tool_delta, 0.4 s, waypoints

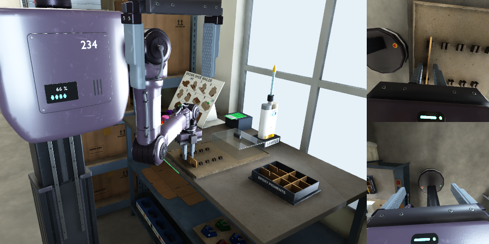R -8 67 370, 0 100 0, -76 0 -65, 110. L 29 571 1104, -1 100 0, 86 1 51, 24. Base. Camera 608, 1 35 94, 100 -1 0

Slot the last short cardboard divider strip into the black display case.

R500500500500500500500 L500500501500500500476 B500500500
